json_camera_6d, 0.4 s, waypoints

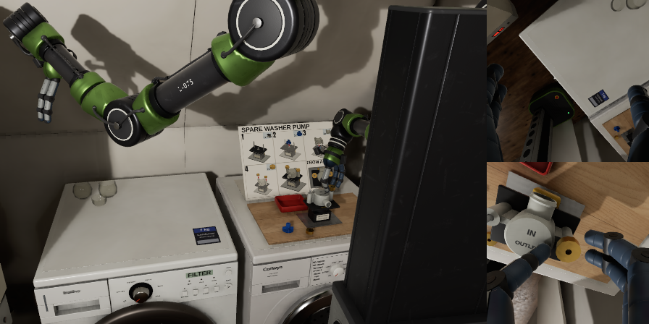R 318 85 1427, 3 90 44, 69 -33 64, 36, tips 0 -27 146, 12 26 147, -12 26 147. L -473 -146 1065, -6 87 48, 45 -41 79, 126, tips 0 75 145, 12 -74 147, -12 -74 147. Base. Camera 772, 3 -92 -40
{"right": {"position": [0.318, 0.085, 1.427], "rotation": [-0.722, -0.286, 0.630, 0.692, -0.333, 0.641], "gripper": 0.036, "thumb": [0.000, -0.027, 0.146], "index": [0.012, 0.026, 0.147], "middle": [-0.012, 0.026, 0.147]}, "left": {"position": [-0.473, -0.146, 1.065], "rotation": [-0.890, -0.269, 0.368, 0.451, -0.408, 0.793], "gripper": 0.126, "thumb": [0.000, 0.075, 0.145], "index": [0.012, -0.074, 0.147], "middle": [-0.012, -0.074, 0.147]}, "base": [0.000, 0.000, 0.000]}

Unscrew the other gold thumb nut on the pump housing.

{"right": {"position": [0.318, 0.084, 1.429], "rotation": [0.311, -0.369, 0.876, 0.950, 0.103, -0.294], "gripper": 0.035, "thumb": [0.000, -0.027, 0.146], "index": [0.012, 0.026, 0.147], "middle": [-0.012, 0.025, 0.147]}, "left": {"position": [-0.473, -0.146, 1.065], "rotation": [-0.890, -0.270, 0.367, 0.452, -0.408, 0.793], "gripper": 0.126, "thumb": [0.000, 0.075, 0.145], "index": [0.012, -0.074, 0.147], "middle": [-0.012, -0.074, 0.147]}, "base": [0.000, 0.000, 0.000]}
